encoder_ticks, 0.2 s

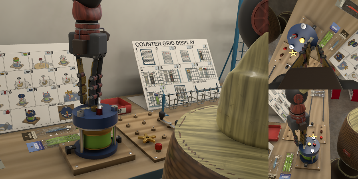R joints 19 3 37 105 1 34 -108, 468 -149 152, 0 0 -100, 100 -4 0, 22. Torso joints 271. Camera 84 472 385, 36 -89 -28, -93 -38 2
2265,2086,2472,3243,2055,2436,825,22,271

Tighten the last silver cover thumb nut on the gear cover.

2262,2085,2473,3243,2048,2434,522,9,271
